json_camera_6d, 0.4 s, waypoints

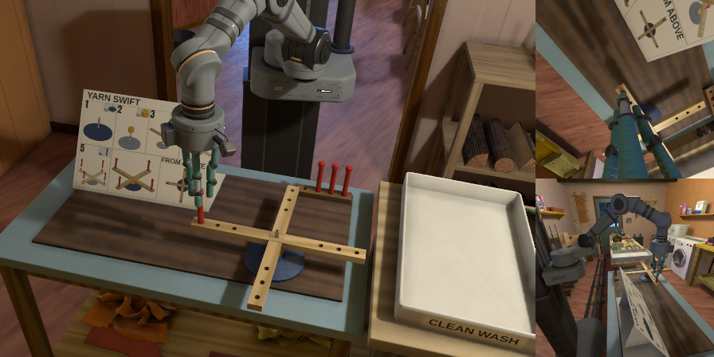R -145 33 1066, -6 81 59, 5 -59 81, 29. Base. Camera 820, 6 -81 -59
{"arm": {"position": [-0.145, 0.033, 1.066], "rotation": [-0.997, -0.078, 0.001, 0.046, -0.587, 0.809], "gripper": 0.029}, "base": [0.000, 0.000, 0.000]}

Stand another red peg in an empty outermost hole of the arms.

{"arm": {"position": [-0.142, 0.008, 1.050], "rotation": [-0.997, -0.075, 0.002, 0.046, -0.587, 0.809], "gripper": 0.029}, "base": [0.000, 0.000, 0.000]}
